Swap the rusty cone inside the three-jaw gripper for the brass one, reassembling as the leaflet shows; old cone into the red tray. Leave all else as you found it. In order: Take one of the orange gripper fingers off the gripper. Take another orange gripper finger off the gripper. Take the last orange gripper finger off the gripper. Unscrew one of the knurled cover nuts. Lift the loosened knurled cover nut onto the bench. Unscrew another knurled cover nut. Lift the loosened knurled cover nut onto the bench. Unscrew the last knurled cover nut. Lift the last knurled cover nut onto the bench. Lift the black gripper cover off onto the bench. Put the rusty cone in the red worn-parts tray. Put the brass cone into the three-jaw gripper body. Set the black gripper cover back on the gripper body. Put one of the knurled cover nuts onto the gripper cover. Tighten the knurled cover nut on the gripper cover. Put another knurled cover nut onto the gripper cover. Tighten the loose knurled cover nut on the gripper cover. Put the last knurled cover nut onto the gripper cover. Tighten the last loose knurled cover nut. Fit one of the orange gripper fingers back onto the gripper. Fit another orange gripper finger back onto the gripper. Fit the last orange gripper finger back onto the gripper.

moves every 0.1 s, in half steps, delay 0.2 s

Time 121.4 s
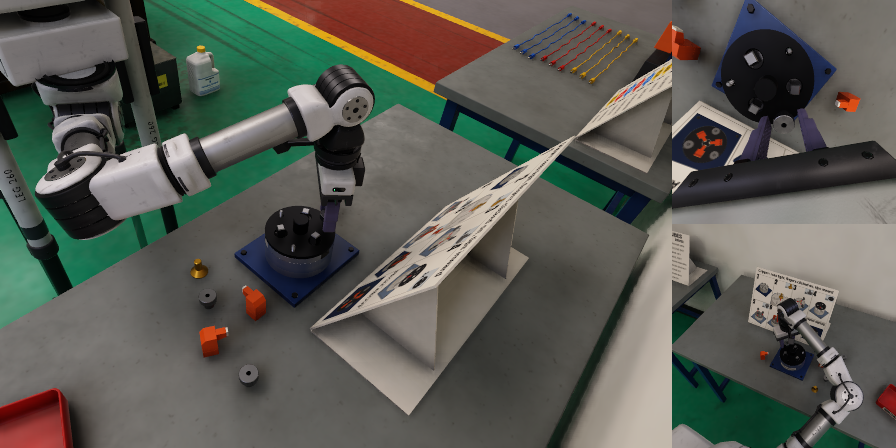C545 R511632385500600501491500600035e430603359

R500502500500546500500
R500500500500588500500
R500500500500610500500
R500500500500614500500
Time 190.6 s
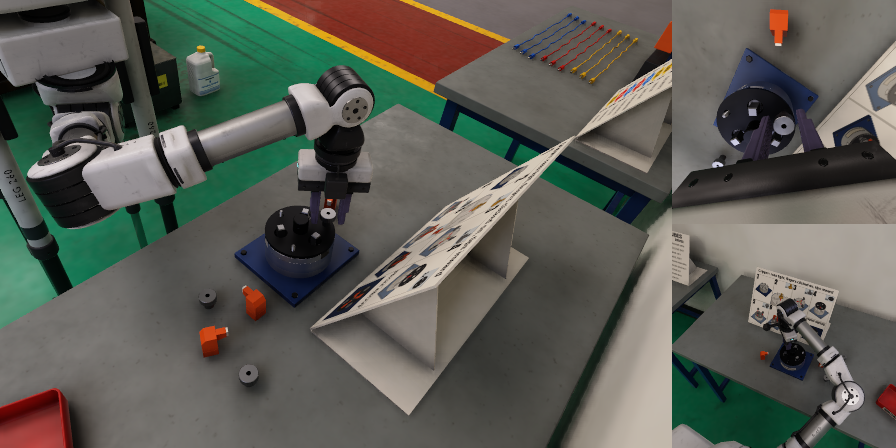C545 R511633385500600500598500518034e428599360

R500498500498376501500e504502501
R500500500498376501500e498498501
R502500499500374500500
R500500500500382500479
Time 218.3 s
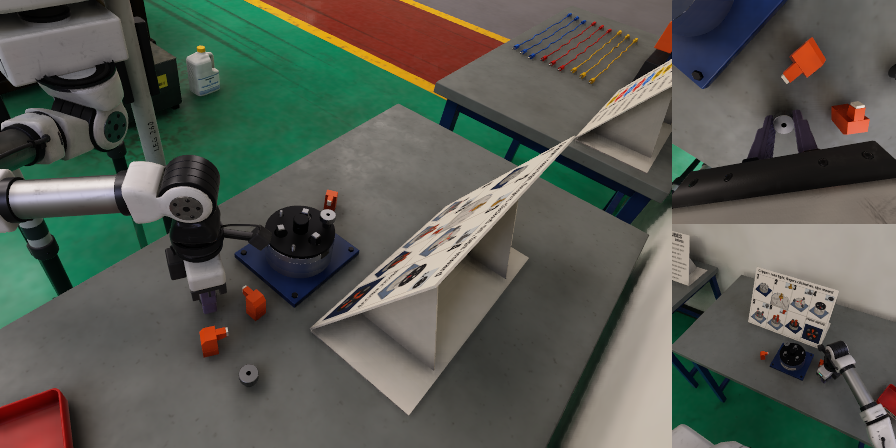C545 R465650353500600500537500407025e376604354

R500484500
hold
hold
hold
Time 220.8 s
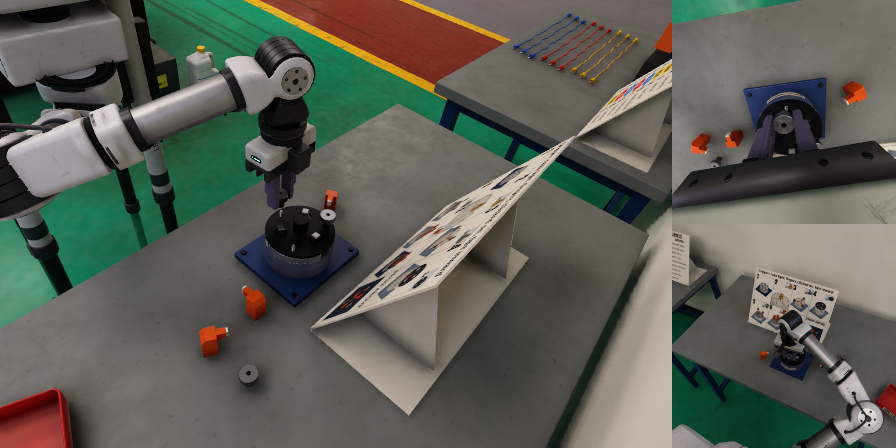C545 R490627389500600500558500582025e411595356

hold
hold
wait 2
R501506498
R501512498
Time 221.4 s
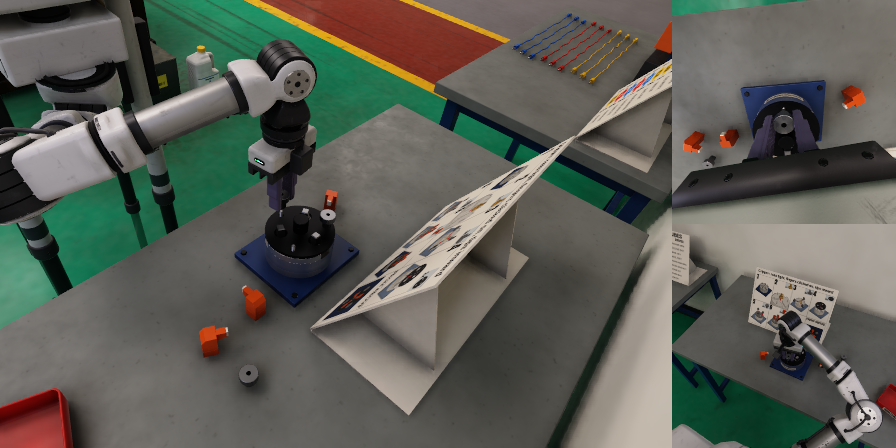C545 R491628390500600500556500583025e411596356

R501516498
R500516500
R500516500
R500514500
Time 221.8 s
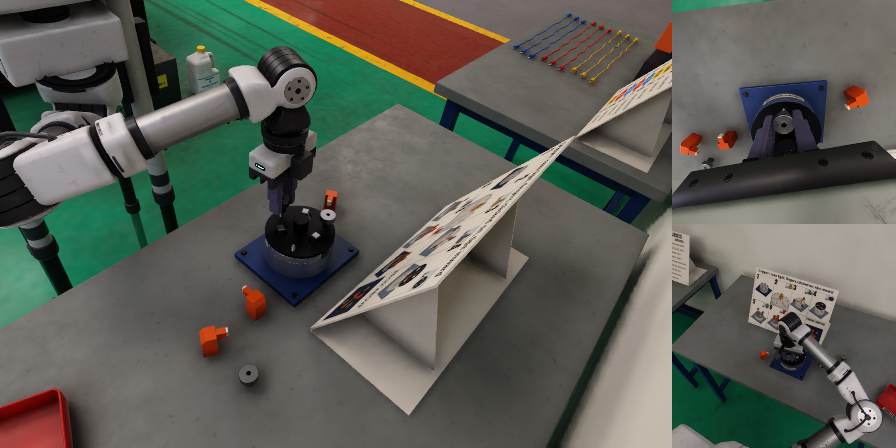C545 R491631389500600500556500583025e411597355

R500508500
hold
hold
R500504500500546500500
R500504500500592500500
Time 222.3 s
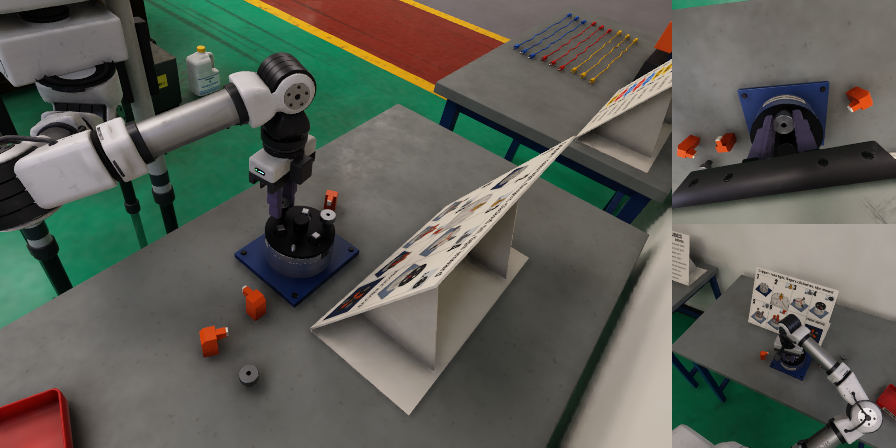C545 R491632389500600500556500583025e411598355

R500506500500614500500
R500504500502616499500e486470510
R500504500501616498500e492482507
R500504500499616498500e496494501
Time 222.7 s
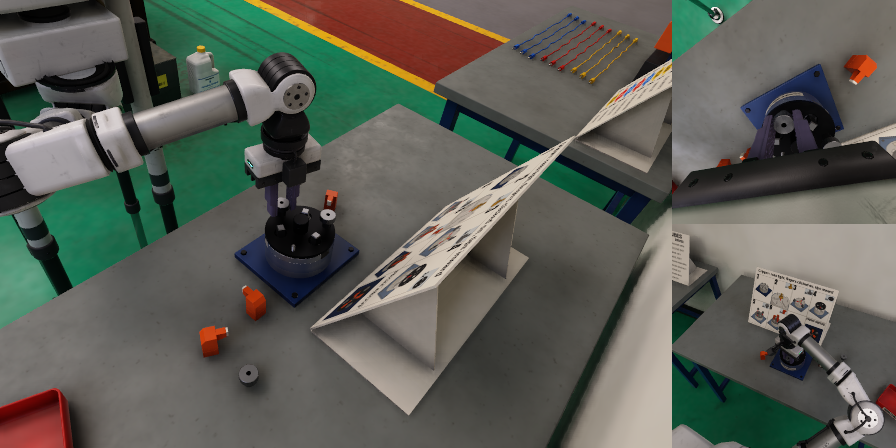C545 R491632389500600500589500545025e409593357

R500504500500618500500e496496501
R501504502502618499500e499504498
R502504501501618498500e499504498
R502504501499616498500e501506498
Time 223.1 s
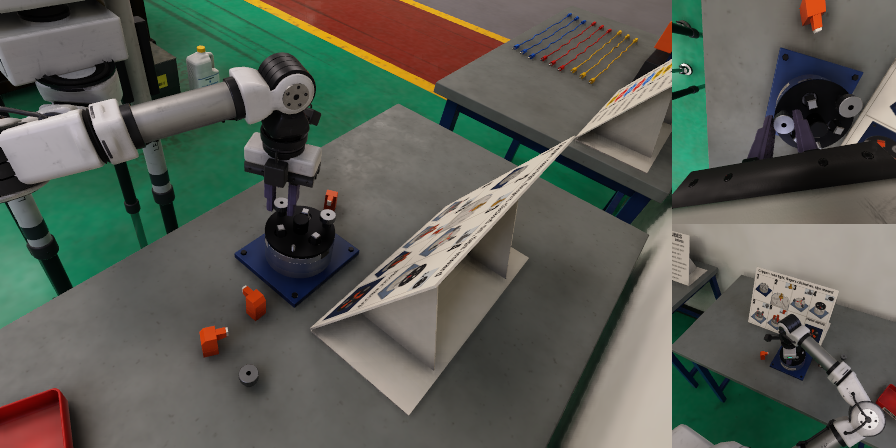C545 R491632389500600500594500465025e408590358

R502504499500616500500e499496502
R502504499500618500500e498498501
R502504499499618498500e499504498
R502504499499618498500e499502498
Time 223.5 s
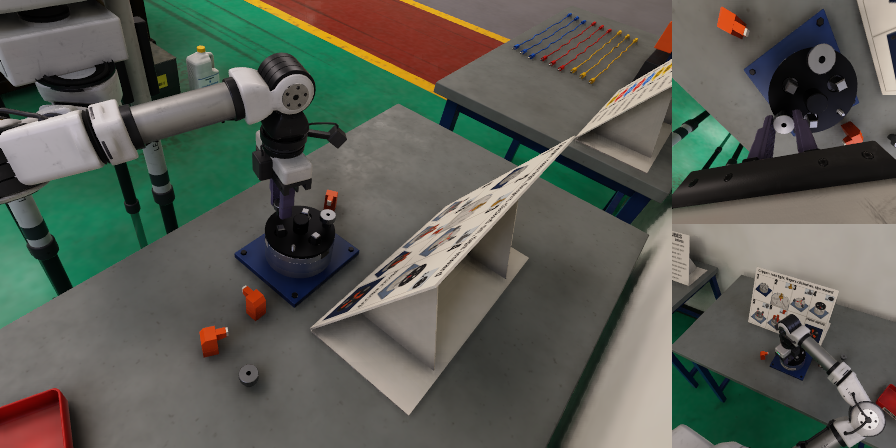C545 R491632389500600500548500412025e408590358

R502504499500618500500e501506498
R502504499500618500500e499494502
R502504499501616498500e500500500
R502504499499616498500e500500500
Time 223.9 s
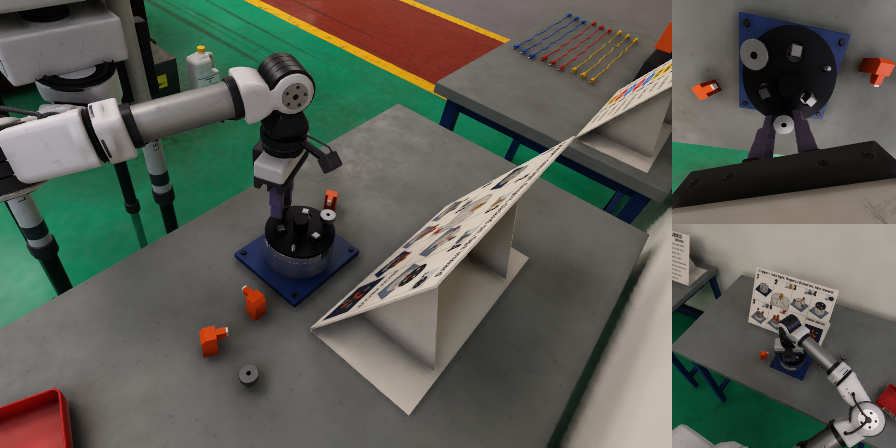C545 R491632389500600500457500410025e408590358

R502502499500616500500e501504498
R502502499502618499500e501506498
R502502499501618498500e498500501
R501502498499618498500e498500501
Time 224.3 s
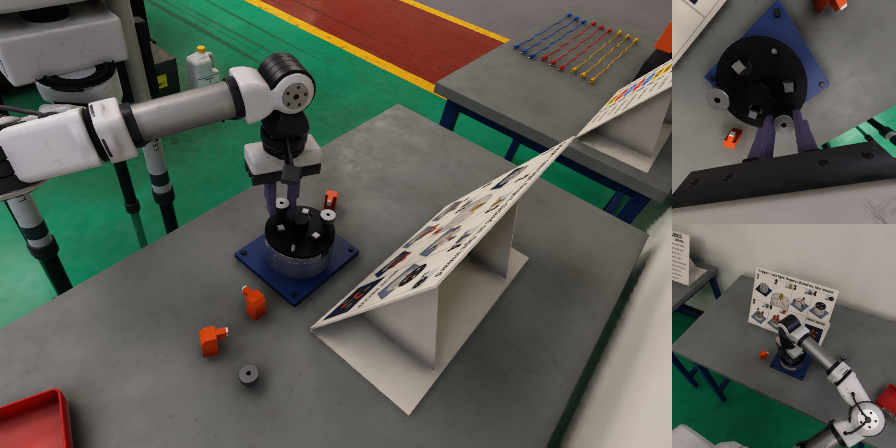C545 R491632389500600500405500470025e408590358

R501502498500616500500e497492503
R501502498500608500514
R500502500499570498510
R499502498499528498500e494494502
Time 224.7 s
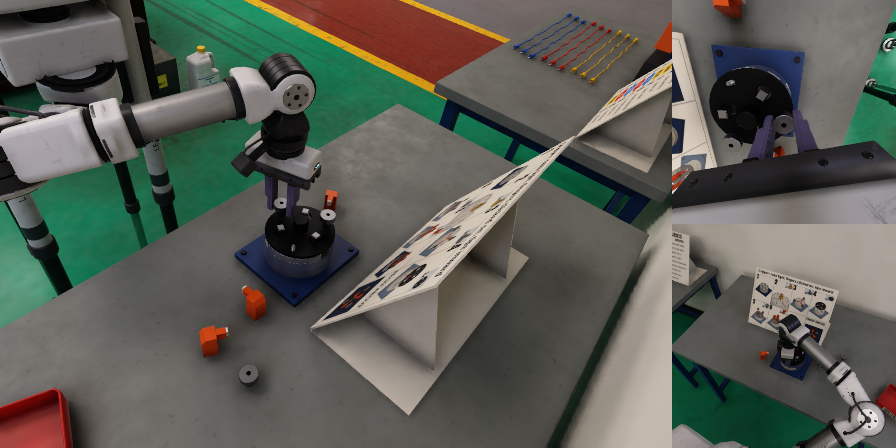C545 R491632389500600500414500550025e408590358

R499502498500506500500
hold
hold
hold
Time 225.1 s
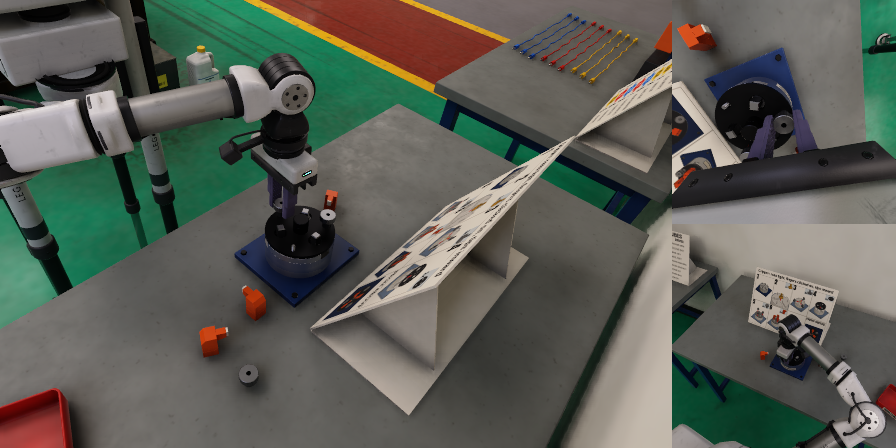C545 R491632389500600500434500575025e407587359

hold
R501500502500490500500
R501500502500450500500
R500500500500404500500
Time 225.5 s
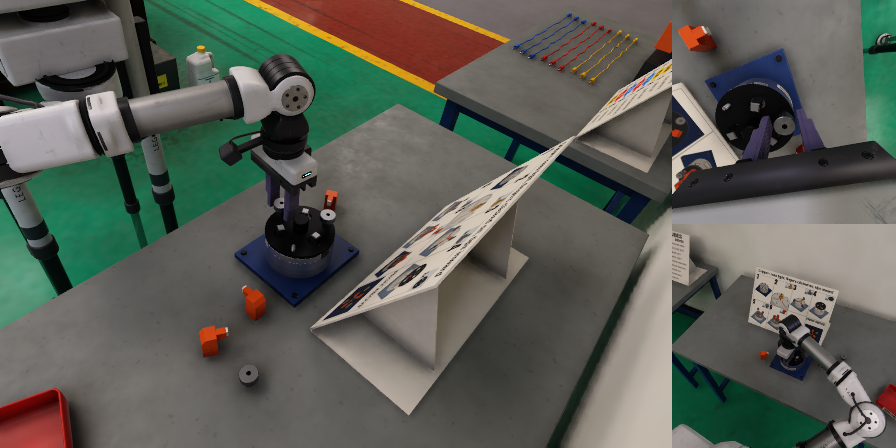C545 R491633389500600500434500575035e407587359

R500500500500380500500
R502500499498376501500e522554481
R500500500498374501500
R500502500500374500500e507520494
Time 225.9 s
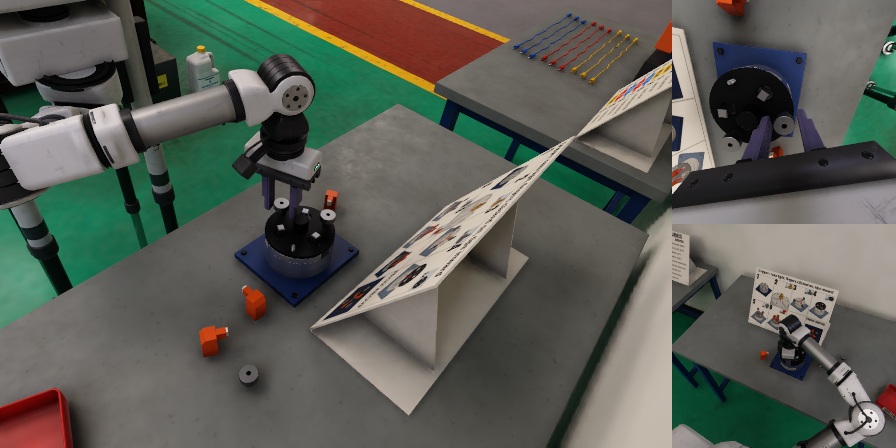C545 R491633389500600501404500528035e409593356

R500500500500374500500e498498501
R500498500498376501500e501496502
R500500500498374501500e499494502
R500502500498374501500e500500500
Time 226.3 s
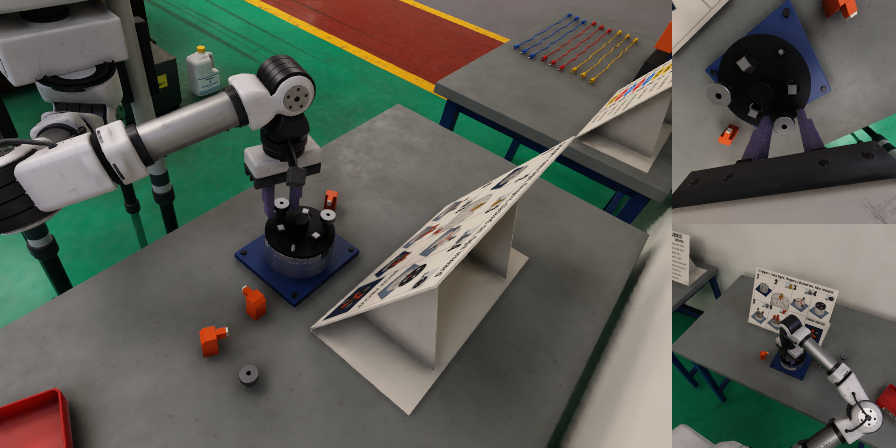C545 R491633389500600500418500442035e411599355

R500500500500374500500e500500500
R500500500500376500500e503510497
R499500498500376500500e498496501
R500500500498374501500e498496501
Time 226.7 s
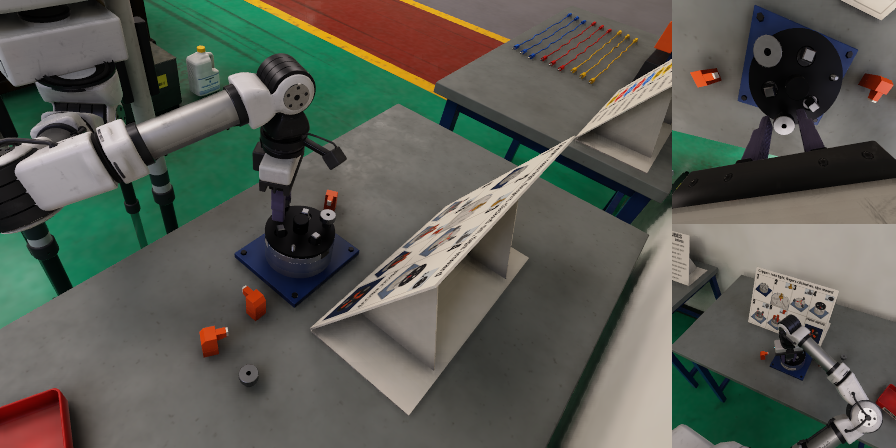C545 R491633389500600500494500400035e411599355

R500500500498374501500e499494502
R501500502500374500500e504506499
R500500500501374502500e502502499
R500500500498374501500e501496502
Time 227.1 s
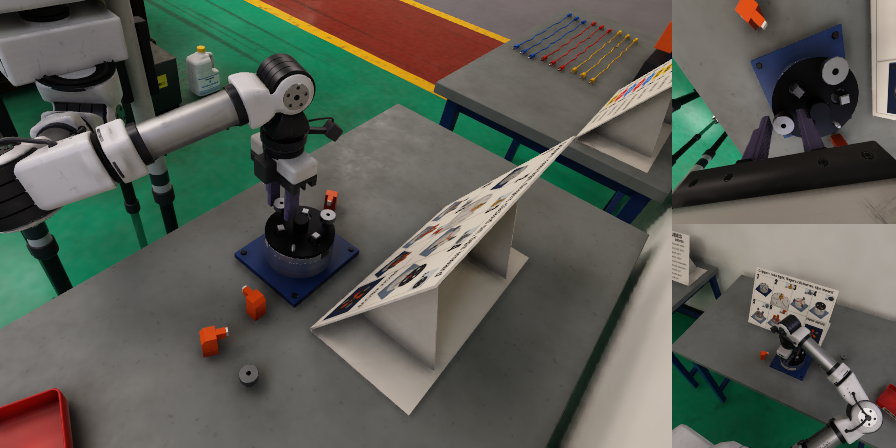C545 R491633389500600500574500433035e411598355

R500500500498376501500e500500500
R500500500500376500500e498496501
R500500500501374502500e504506499
R500500500498374501500e498498501
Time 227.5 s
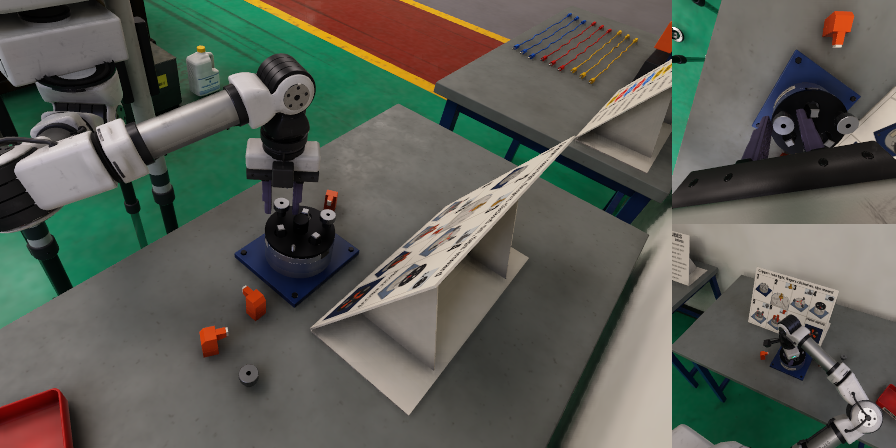C545 R491633389500600500599500516035e411599355

R500500500498374501500e502504499
R499498498498374501500e496494501
R500500500501374502500
R500500500500384500479e513526494
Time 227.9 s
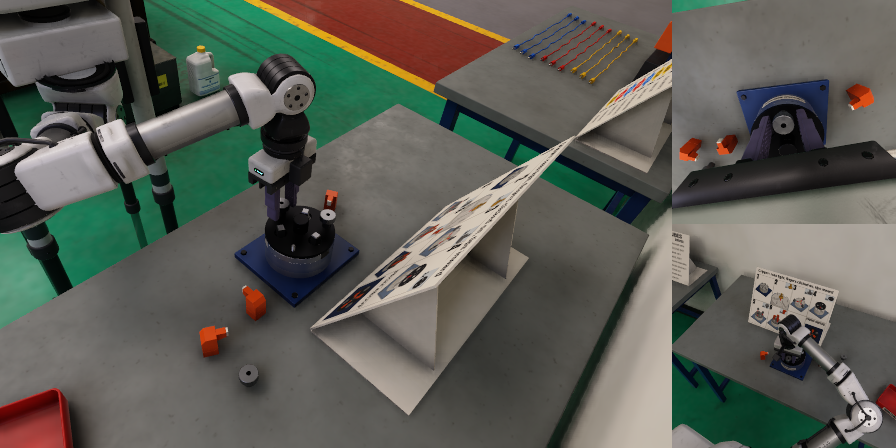C545 R491633389500600500558500581035e411599355

R500502500500424500500
hold
hold
hold
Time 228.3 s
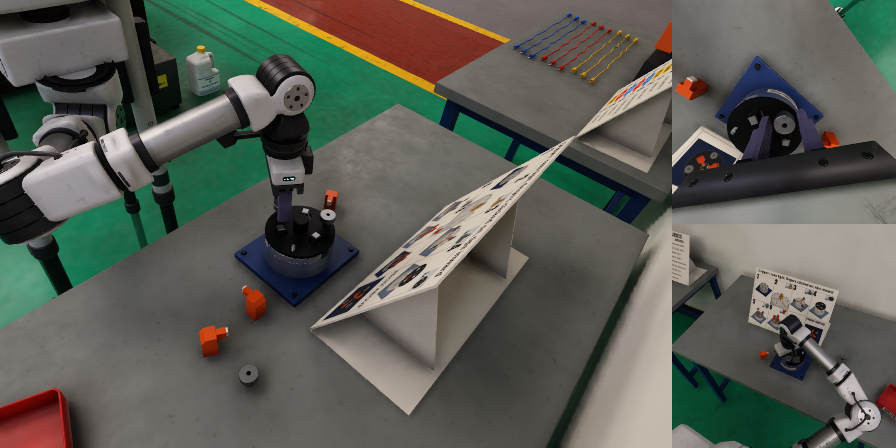C545 R491633389500600500475500597031e413603354

hold
hold
hold
R500500500500550500500
R500500500500598500500
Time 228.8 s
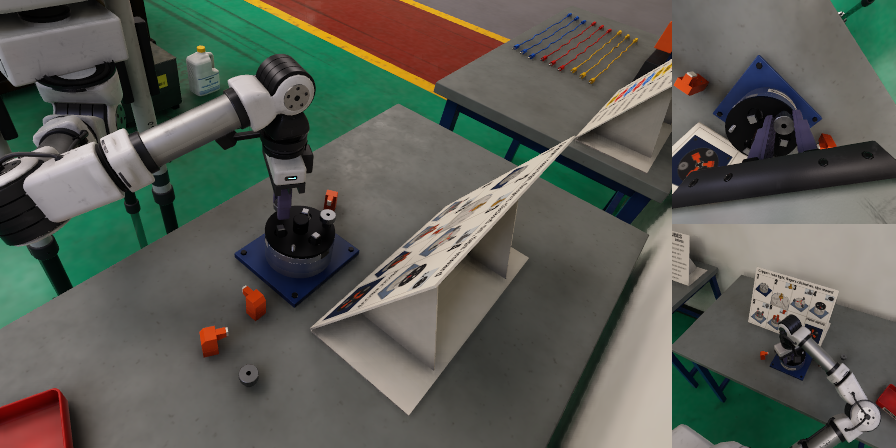C545 R491633389500600501473500596025e413603354

R500500500500622500500
R500500500500624500500e480448516
R500500500500626500500
R500500500502626499500e488472510
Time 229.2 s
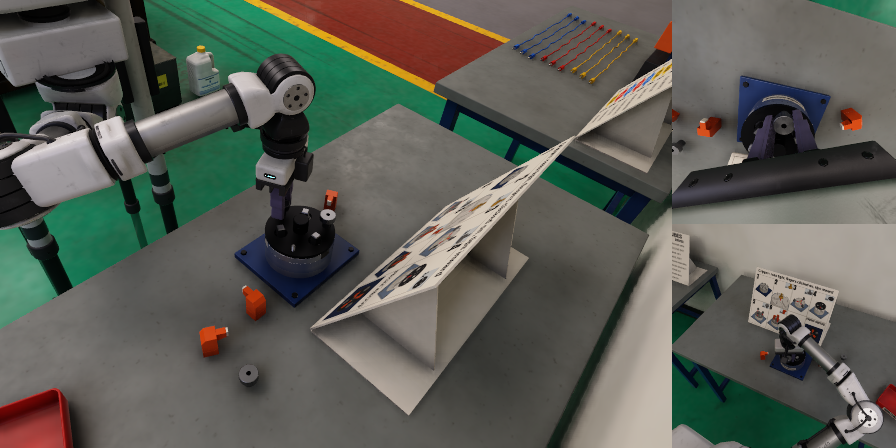C545 R491633389500600500538500592025e411597355

R500500500502624499500e493486506
R500500500502624499500e498498501
R502500499499626498500e500502500
R502500499499626498500e502502499
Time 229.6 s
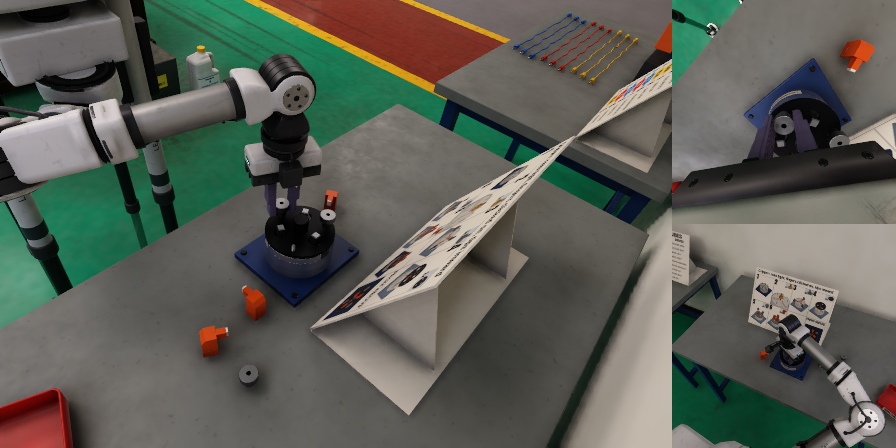C545 R491633389500600500596500528025e408590358

R502500499501626498500e501506498
R502500499501624498500e498500499
R502500499499624498500e498498501
R502500499499626498500e498502499
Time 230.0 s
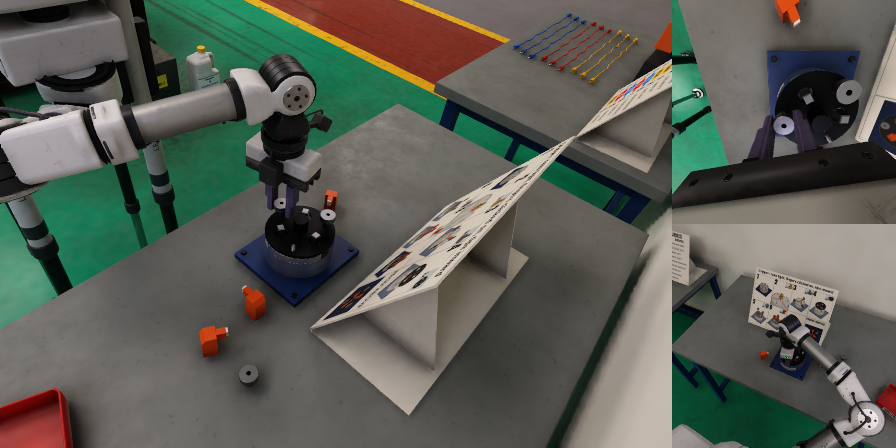C545 R491633389499600500582501443025e408590358

R502500499499626498500e498502499
R502500499499626498500e499504498
R502500499499624498500e499502498
R502500499499624498500e498498501
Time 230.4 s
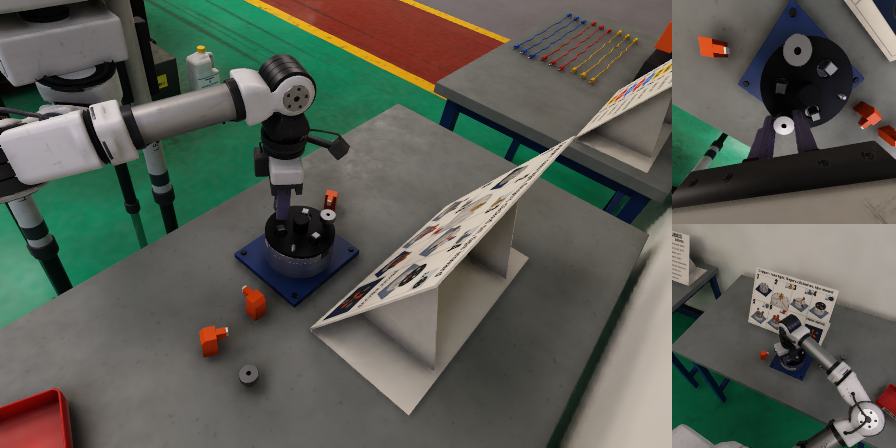C545 R491633389499600500507500400025e408590358

R502500499499626498500e498500501
R502500499499626498500e497494503
R502500499499626498500e500498500
R502500499499624498500e501506498
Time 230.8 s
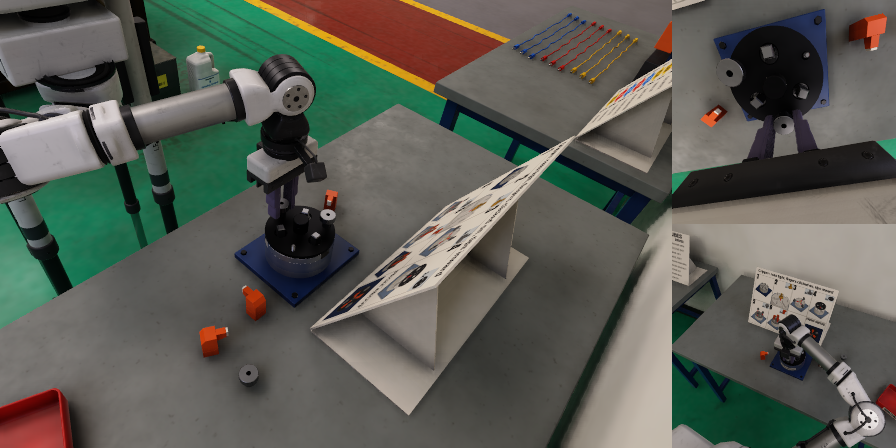C545 R491633389500600500426500432025e408591358

R502500499499624498500e500500500
R502500499499626498500e500502500
R502500499499626498500e495490504
R502500499501616498514
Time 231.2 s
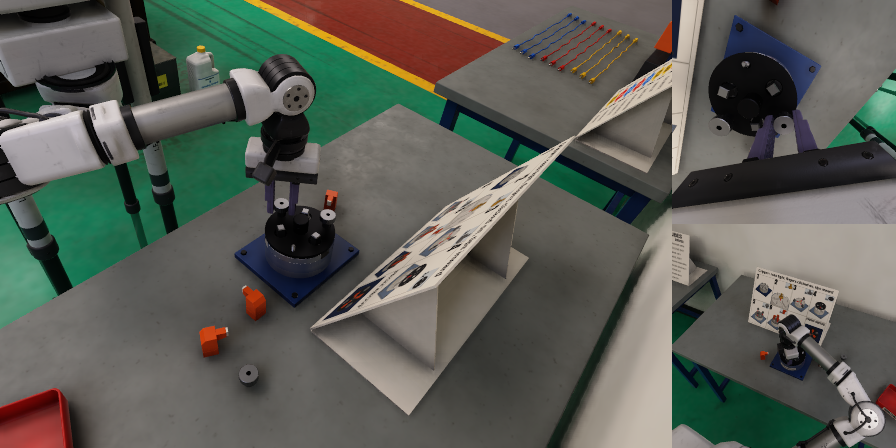C545 R491633389500600500401500515025e408591358

R502500499499576498510
hold
R500500500500506500500
hold
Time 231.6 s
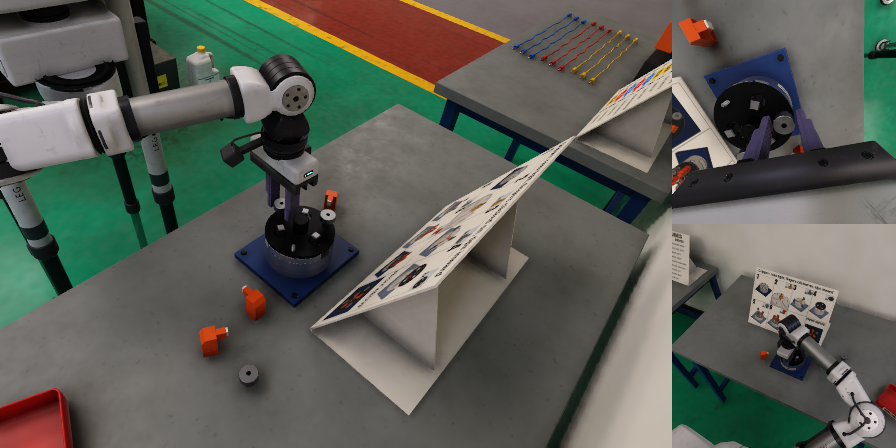C545 R491633389500600500432500573039e407587359

hold
R500500500500490500500
R500500500500450500500
R500500500500404500500
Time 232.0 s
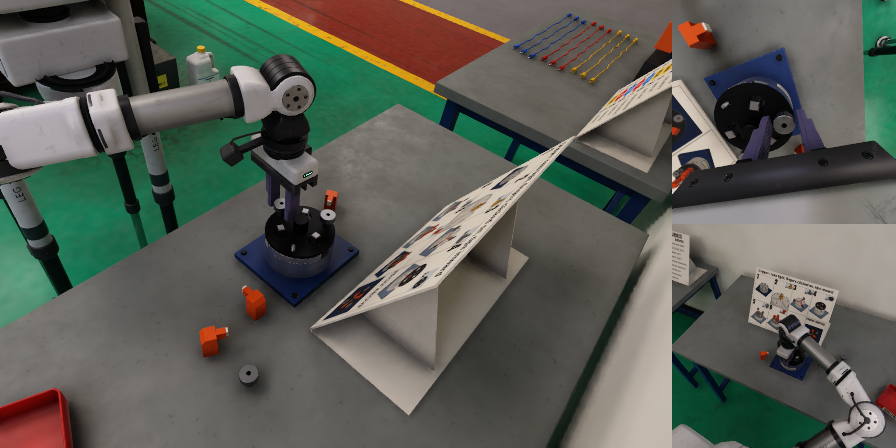C545 R491633389500600500432500573035e407586360

R500500500500380500500e519554478
R500500500498374501500
R500500500498374501500
R500500500500374500500e507518494
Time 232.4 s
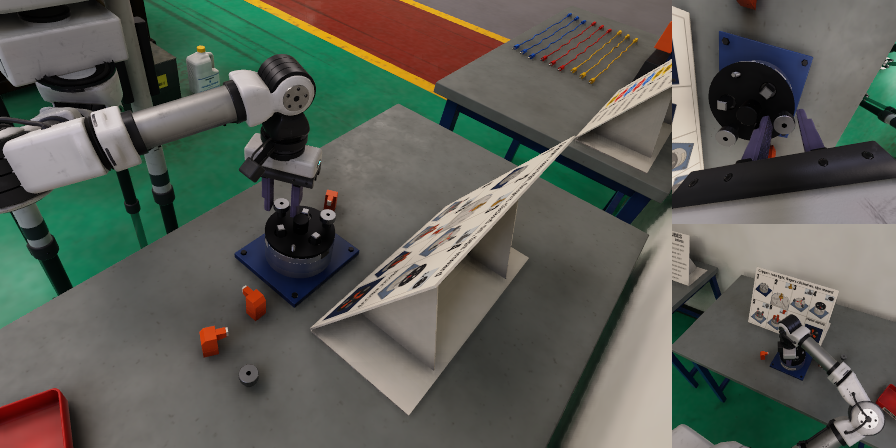C545 R491633389500600501401500515035e409593357

R500500500500376500500
R499500498498376501500e500500500
R500502500498374501500e501496502
R500500500498374501500e496494501
